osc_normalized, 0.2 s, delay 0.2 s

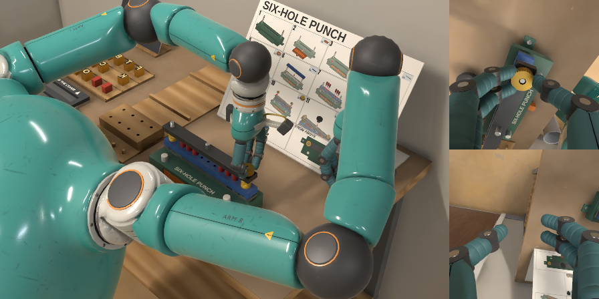R 381 -413 213, 0 0 -100, -25 97 0, 40, tips 0 -29 146, 12 28 146, -12 28 146. L 373 -184 113, 0 0 -100, -94 -35 0, 16, tips 0 17 145, 12 -17 146, -12 -16 146. Base. Camera -308 -796 909, 55 54 -64, 71 -71 1

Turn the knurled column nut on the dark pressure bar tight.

[0.000, 0.000, 0.000, 0.000, 0.000, 0.000, 0.36, 0.000, 0.000, 0.000, 0.000, 0.000, 0.000, 0.000, 0.000, 0.000, 0.001, 0.000, 0.000, -0.002, -0.013, -0.683, 0.98, 0.000, 0.023, 0.013, 0.000, -0.021, 0.012, 0.000, -0.027, 0.016, 0.000, 0.000, 0.000]
